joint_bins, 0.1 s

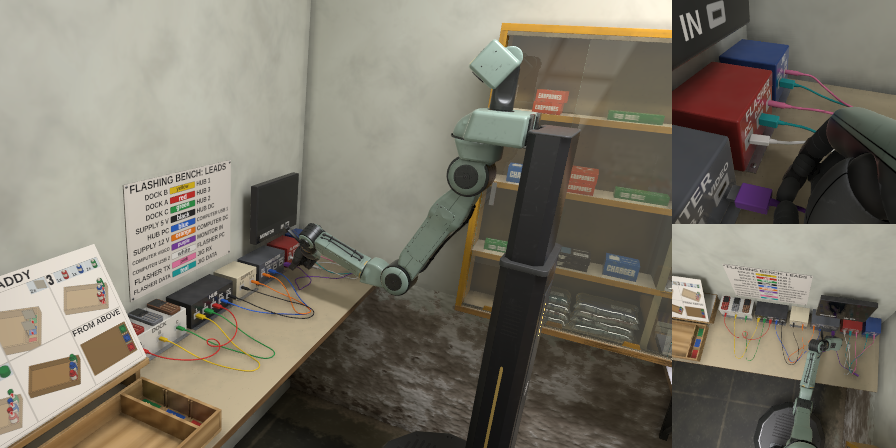R joints -1 20 87 -34 -79 99, 729 -91 34, 50 8 -86, 4 -100 -7, 0, tips 21 47 129, 25 64 132, 9 53 76, -14 51 68. Torso joints 604. Base. Camera -286 1391 817, 47 -83 -31, -85 -51 7

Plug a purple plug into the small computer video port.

128 128 128 128 128 128 1 128 127 129 127 128 129 128 128 129 128 127 129 128 128 128 128
